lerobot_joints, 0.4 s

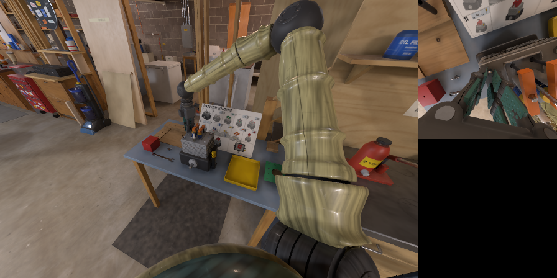R joints 138 32 22 96 -47 -57 -64, 783 -321 215, 0 0 -100, -100 0 0, 13. Torso joints 601. Base. Head -32 38. Camera 123 -46 682, 67 -42 -62, -53 -85 0
{"j1.pos": 138.3, "j2.pos": 31.7, "j3.pos": 22.1, "j4.pos": 96.3, "j5.pos": -46.8, "j6.pos": -57.4, "j7.pos": -63.6, "grip.pos": 12, "t1.pos": 601.1, "forward.pos": 0.0, "left.pos": 0.0, "turn_left.pos": 0.0, "pan.pos": -32.1, "tilt.pos": 38.0}

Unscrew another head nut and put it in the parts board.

{"j1.pos": 139.7, "j2.pos": 24.9, "j3.pos": 14.1, "j4.pos": 94.0, "j5.pos": -35.7, "j6.pos": -53.2, "j7.pos": -26.8, "grip.pos": 24, "t1.pos": 601.1, "forward.pos": 0.0, "left.pos": 0.0, "turn_left.pos": 0.0, "pan.pos": -31.9, "tilt.pos": 37.9}
